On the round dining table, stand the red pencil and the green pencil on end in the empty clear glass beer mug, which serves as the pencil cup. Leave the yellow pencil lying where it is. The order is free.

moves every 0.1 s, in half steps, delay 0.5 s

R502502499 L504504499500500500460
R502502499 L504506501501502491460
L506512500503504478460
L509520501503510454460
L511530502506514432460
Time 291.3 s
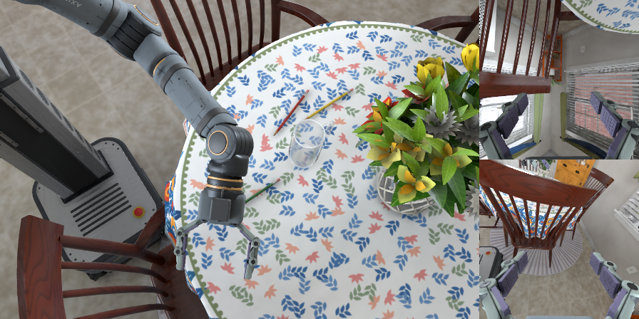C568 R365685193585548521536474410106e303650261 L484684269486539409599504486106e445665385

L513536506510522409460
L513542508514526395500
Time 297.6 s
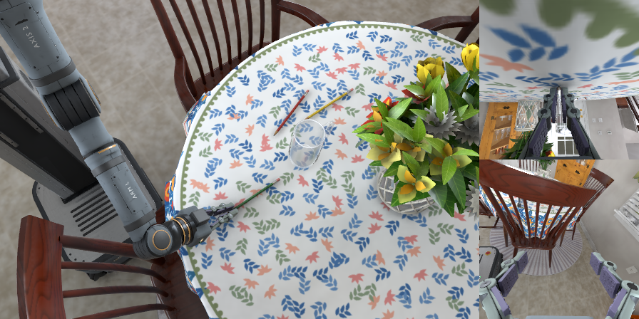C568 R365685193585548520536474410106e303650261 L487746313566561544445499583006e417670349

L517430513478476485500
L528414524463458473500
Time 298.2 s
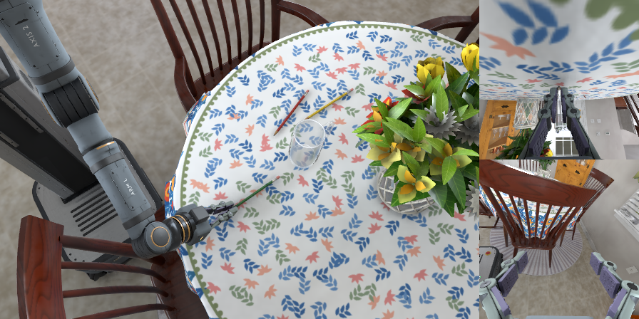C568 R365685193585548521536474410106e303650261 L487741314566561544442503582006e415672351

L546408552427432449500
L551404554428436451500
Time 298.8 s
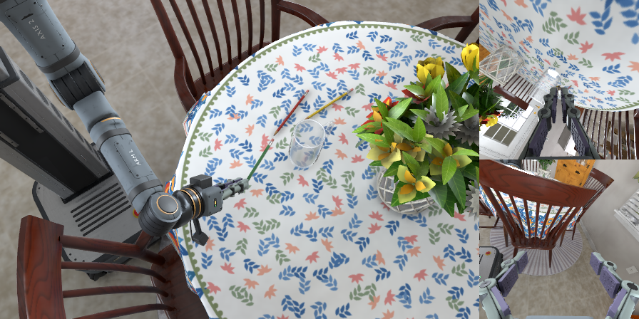C568 R365685193585548521536474410106e303650261 L495718323563563545423556530006e415675363

L555396548433458454500
L552402545432458456500
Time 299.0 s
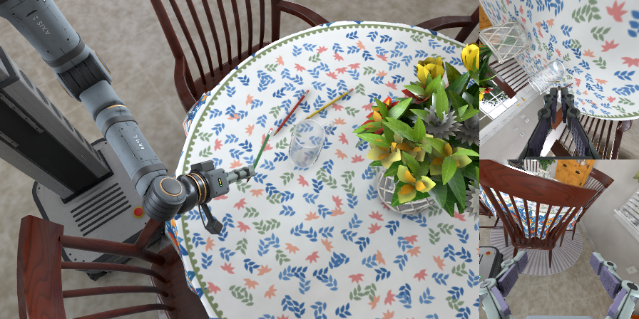C568 R365685193585548521536474410106e303650261 L500708328565563543431573497006e420676371

L550408540430460457500
L546422535427460462500
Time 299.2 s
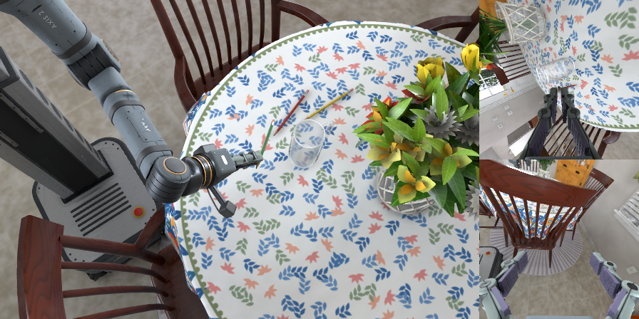C568 R365685193585548521536474410106e303650261 L503702332567562541441578479006e422675375

L543434527426462465500
L540450518424462470500
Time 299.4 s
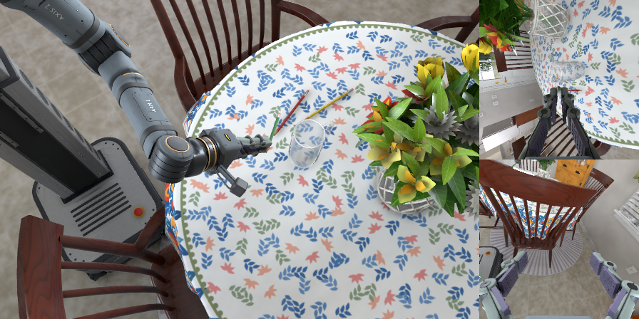C568 R365685193585548521536474410106e304650261 L509691337571560536459578452006e431672386

L537466510423464474500
L534480505428466481500
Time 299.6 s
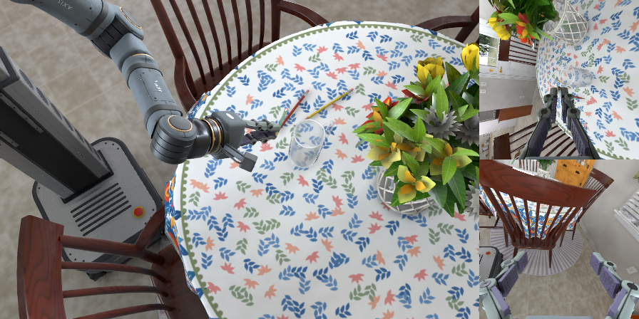C568 R365685193585548521536474410106e304650261 L512684340574558534471573438006e434670389

L529492503435468489500
L522498501447474495500
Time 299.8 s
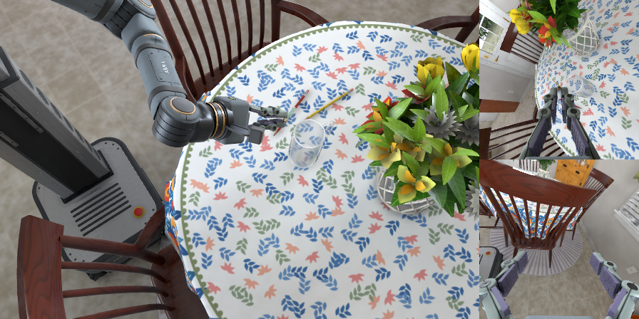C568 R365685193585548521536474410106e304650261 L516676343578556529490556418006e445662400

L516502498461480497500
L510502499477488500500
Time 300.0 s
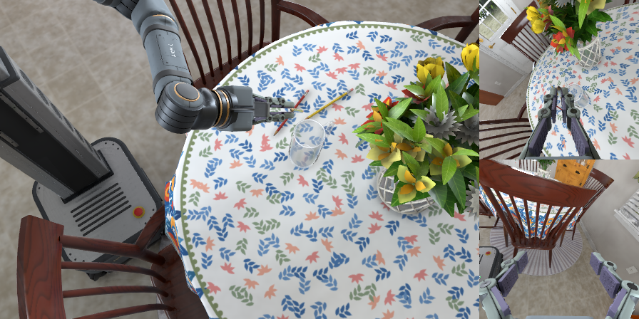C568 R365685193585548521536474410106e304650261 L518673344579555526500543410006e448658403

hold
L504504499
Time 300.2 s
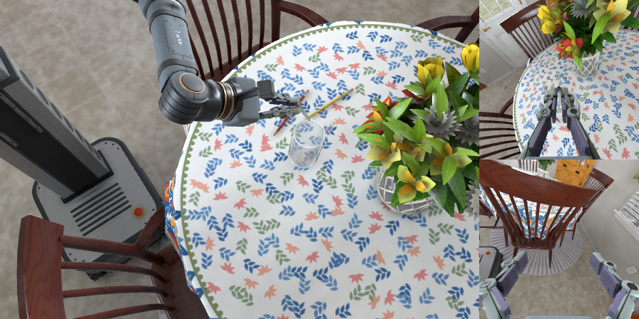C568 R365685193585548521536474410106e304649261 L521671345580556522511523403006e453651408

hold
hold
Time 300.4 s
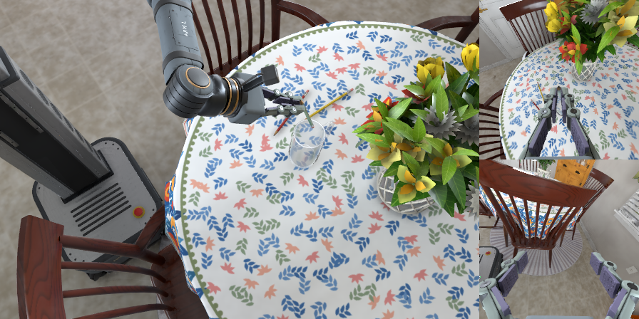C568 R365685193585548521536474410106e304649261 L522671345579558520519508402006e456646411

hold
hold
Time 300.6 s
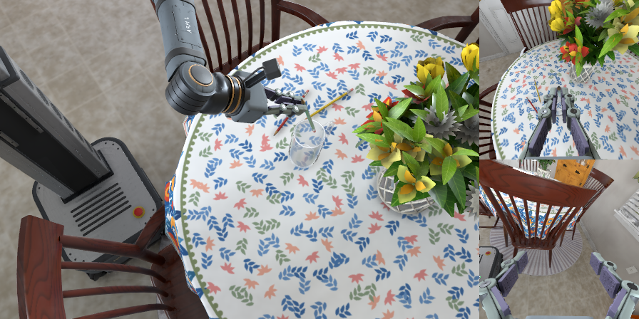C568 R365685193585548520536474410106e304650261 L523671345579559519522501403006e458642412

hold
L506506498
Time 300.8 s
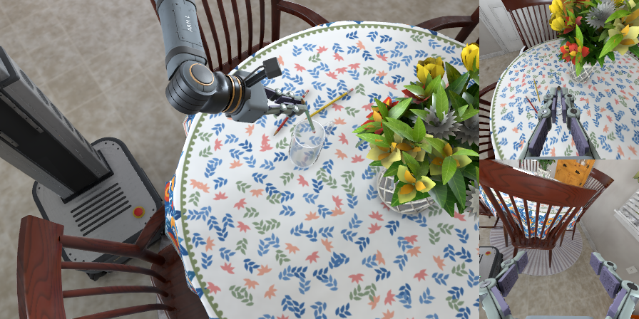C568 R365685193585548520536474410106e304650261 L523671345578559518523501403006e458642412

L508506497
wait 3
L508522504497500503500
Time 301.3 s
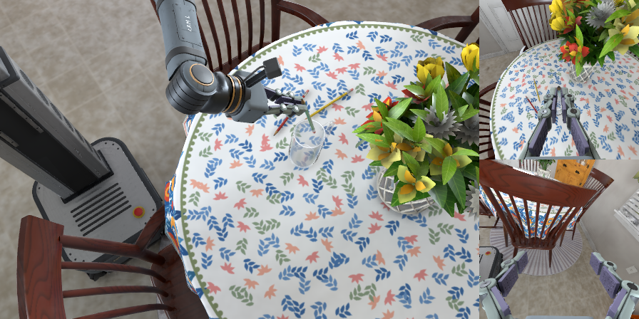C568 R365685193585548520536474410106e304650261 L523671345578559519523501403006e458642412

L513546506494502506500
L519574510489502512500
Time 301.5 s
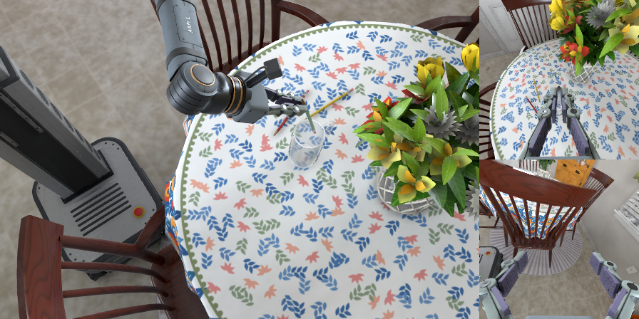C568 R365685193585548520536474410106e304650261 L523672345578559519523501403006e458643412

L524594513489502517500
L526606514486502520500
L527612516486502520500
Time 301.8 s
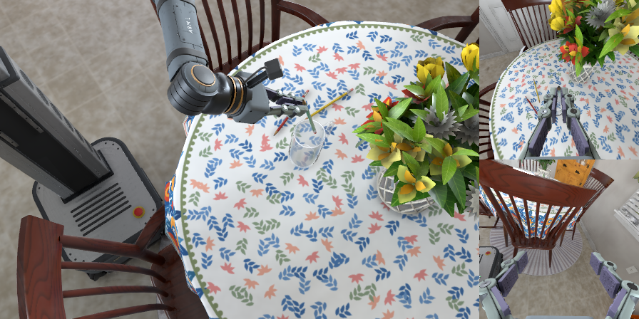C568 R365685193585548520536474410106e304650261 L523672345579559519523501403006e458643412

L526610514486502520500
L524604513488502519500
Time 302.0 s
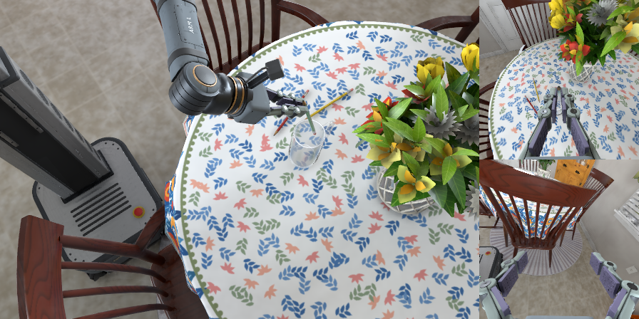C568 R365685193585548520536474410106e304650261 L524674345578560518522500403006e458642412

L521588512488502515500
L518572509489502512500
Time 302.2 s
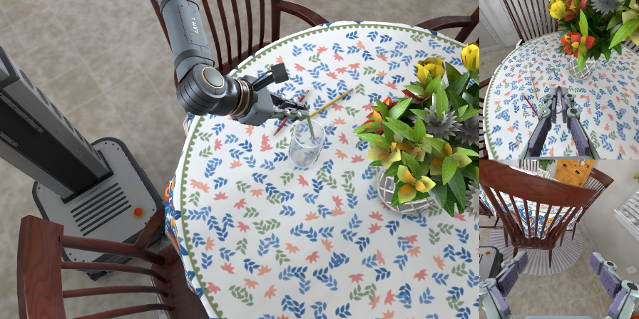C568 R365685193585548520536474410106e304650261 L526681346576564516522498402006e457642414

L515554505493502509500
L511540502
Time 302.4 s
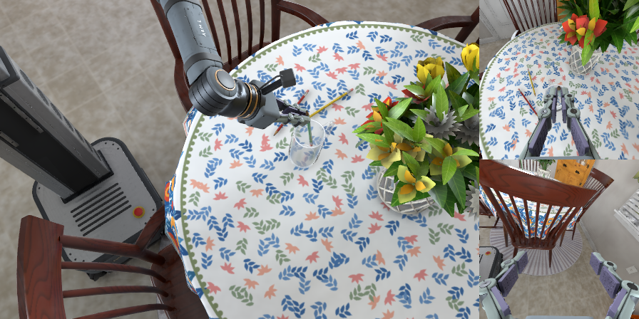C568 R365685193585548520536474410106e304650261 L528692348571569512522495403006e455644414

hold
L506512500499500503500
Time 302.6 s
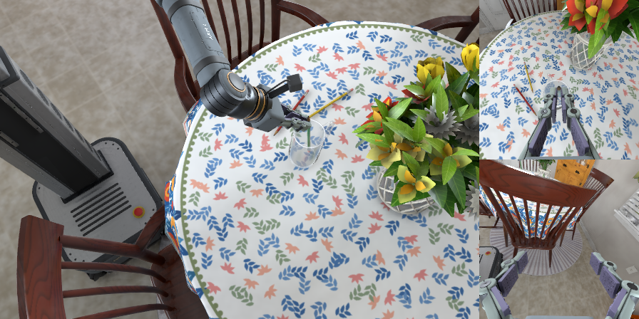C568 R365685193585548520536474410106e304650261 L530700349567573510522493403006e454647413

hold
hold
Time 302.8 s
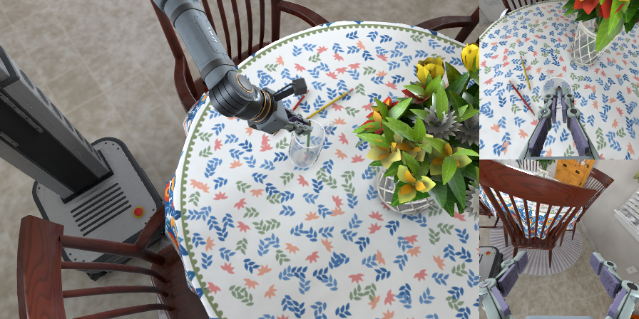C568 R365685193585548520536474410106e304650261 L531705350565576507522490403006e453648413

hold
L504504499500500500516
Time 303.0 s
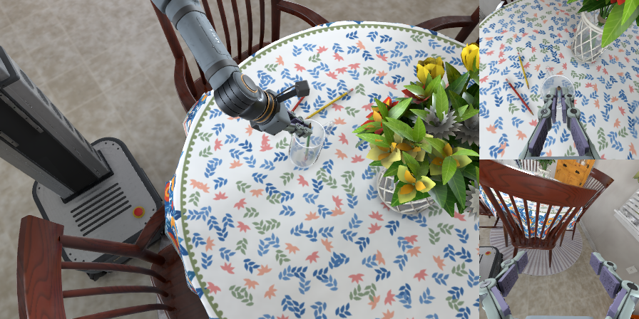C568 R365685193585548520536474410106e304650261 L531708350564577506521490403006e453648413

hold
hold
